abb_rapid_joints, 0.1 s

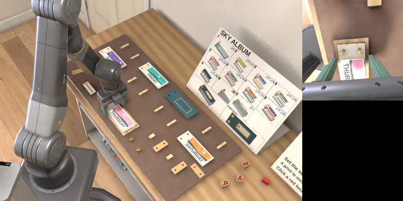R joints 14 40 115 0 24 121, 378 -144 41, 0 0 -100, 71 -71 0, 72. Torso joints 473. Base. Camera -429 -420 1208, 59 9 -80, 15 -99 0
MoveAbsJ [13.7,40.2,115.4,0.0,24.4,121.3], vmax, fine, tool0;
g_MoveTo 72.0;
Set_torso [472.8];
Set_base [0.0,0.0,0.0];

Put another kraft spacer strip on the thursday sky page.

MoveAbsJ [13.5,39.7,115.4,0.0,24.9,121.5], vmax, fine, tool0;
